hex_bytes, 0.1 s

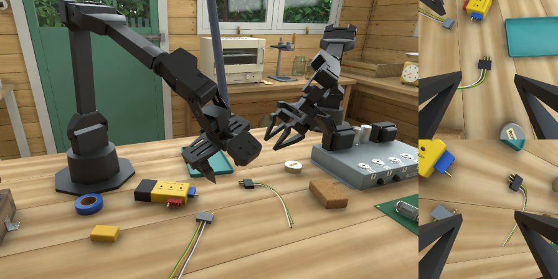R 40 301 530, 25 93 28, 77 -36 53, 66. L 171 283 653, -58 80 -12, -14 4 99, 66. Camera 1203, 0 39 92, 100 -1 0

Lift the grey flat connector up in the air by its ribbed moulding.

7B97607CD80085E9720297FE7CA8BF7B57DC7F8000
